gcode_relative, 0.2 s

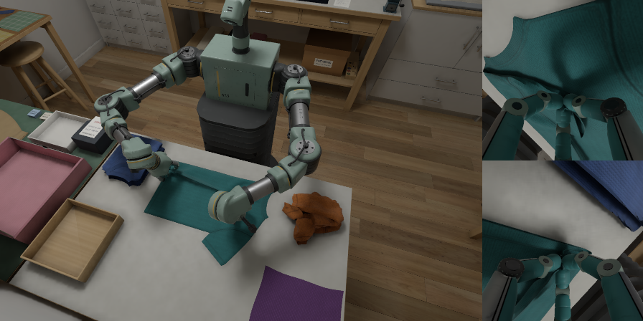R 432 -175 27, -42 0 -91, -91 1 42, 3, tips 0 -11 143, 8 4 142, -8 5 142. L 517 140 32, -43 0 -90, 90 -1 -43, 2, tips 0 10 143, 8 -3 142, -7 -3 142. Base. Camera 885 267 863, -56 -17 -81, -29 96 0

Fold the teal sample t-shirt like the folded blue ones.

T1 G91 G1 X-1.0 Y0.2 Z-1.3 A0.0 B0.0 C0.0 S0.0
T1 M100 (thumb) 0.0 -7.1 5.1
T1 M100 (index) 8.1 5.0 8.0
T1 M100 (middle) -7.1 4.0 7.1
T2 G91 G1 X-0.7 Y-0.1 Z-1.1 A0.0 B0.0 C0.0 S0.0
T2 M100 (thumb) 0.0 7.2 4.3
T2 M100 (index) 7.1 -4.9 7.1
T2 M100 (middle) -8.1 -5.0 7.2
